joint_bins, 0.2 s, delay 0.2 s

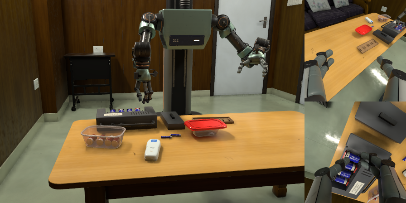R joints 40 13 70 10 -110 -34, 601 -338 113, 0 0 -100, 87 50 0, 26, tips 0 -22 145, 12 21 147, -12 21 147. L joints 2 42 121 64 -60 71, 541 237 224, 63 -53 -56, -64 -77 0, 106, tips 0 62 145, 12 -61 147, -12 -61 147. Torso joints 383. Base. Camera 1864 -473 420, -96 14 -24, 14 99 0

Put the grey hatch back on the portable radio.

129 120 126 123 130 190 53 128 128 128 128 128 128 128 128 128 128 128 128 128 128 128 215 128 128 128 128 128 128 128 128 128 128 128 128 128
